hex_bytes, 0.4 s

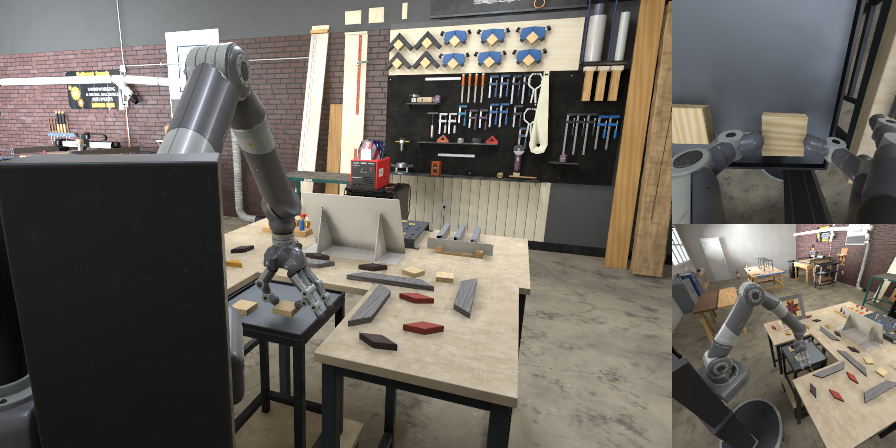R -130 500 1111, 3 100 -1, 93 -3 -38, 47, tips 0 -37 159, 30 113 166, 0 34 162, -30 113 166. Base. Camera 543, 0 24 97, 100 -1 0

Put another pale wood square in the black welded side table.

7FA8058C87F1837802B41800800800800800800800800800800800800800800800
